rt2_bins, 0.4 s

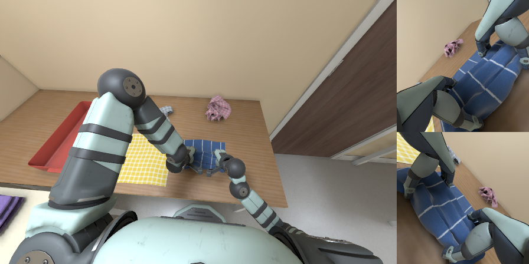R 386 -56 14, -2 12 -99, 98 17 0, 62, tips 15 1 105, 17 78 107, 3 74 105, -10 71 102. L 390 57 14, -1 -12 -99, -99 11 -1, 61, tips 13 -1 105, 18 -75 105, 3 -74 105, -10 -73 102. Base. Head 5 55. Camera 125 6 639, 57 5 -82, 9 -100 0

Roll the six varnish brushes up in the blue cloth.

0 126 128 128 128 128 128 109 128 128 128 128 127 127 128 128 128 128 125 128 125 128 128 128 128 128 108 128 128 128 128 128 128 128 128 128 128 128 128 128 128 128 128 128
